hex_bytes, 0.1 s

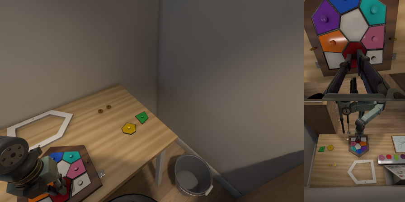R -308 491 122, 0 100 0, 85 0 53, 13. Base. Camera 532, 0 66 75, 100 0 0

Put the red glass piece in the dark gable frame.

7FE80280F800800800F13800800800
